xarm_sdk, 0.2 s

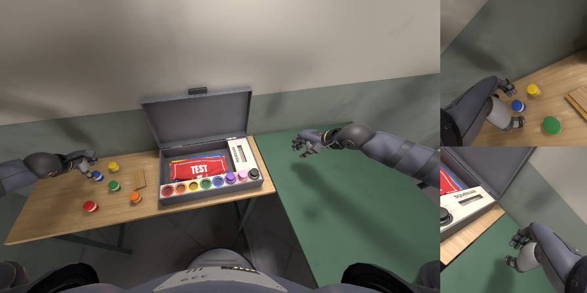R 511 -318 148, 0 0 -100, 93 36 0, 20, tips 15 29 124, 21 65 125, 4 64 125, -13 65 121, -28 66 109. L 456 511 102, -1 0 -100, -91 -41 0, 54, tips 15 -12 125, 24 -81 125, 6 -82 126, -10 -41 66, -21 -39 59. Base. Head 0 52. Camera 125 0 676, 62 0 -79, 0 -100 0
right.set_servo_cartesian([511.4, -318.2, 147.9, 179.9, 0.1, 111.0])
right.set_gripper_position(179)
right.move_thumb(15.3, 29.2, 124.2)
right.move_index(21.1, 64.6, 125.1)
right.move_middle(4.2, 64.3, 125.2)
right.move_ring(-12.6, 64.6, 121.5)
right.move_little(-27.8, 66.3, 108.9)
left.set_servo_cartesian([456.1, 510.8, 102.1, 179.7, 0.1, -65.6])
left.set_gripper_position(481)
left.move_thumb(15.2, -12.1, 124.7)
left.move_index(23.9, -81.1, 125.3)
left.move_middle(6.0, -81.7, 125.5)
left.move_ring(-10.2, -40.7, 66.4)
left.move_little(-21.3, -39.4, 59.5)
base.move(0.0, 0.0, 0.0)
head.move(0.0, 52.0)

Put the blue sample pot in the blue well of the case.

right.set_servo_cartesian([511.6, -318.3, 147.7, 180.0, 0.1, 111.0])
right.set_gripper_position(182)
right.move_thumb(15.2, 28.9, 124.2)
right.move_index(21.1, 64.5, 125.1)
right.move_middle(4.3, 64.8, 125.3)
right.move_ring(-12.6, 64.5, 121.4)
right.move_little(-27.7, 66.4, 108.9)
left.set_servo_cartesian([462.2, 536.8, 87.4, 180.1, 0.2, -64.4])
left.move_thumb(15.3, -12.3, 123.9)
left.move_index(23.9, -81.2, 125.4)
left.move_middle(6.0, -81.3, 124.8)
left.move_little(-21.0, -39.5, 59.6)
head.move(-0.2, 52.0)
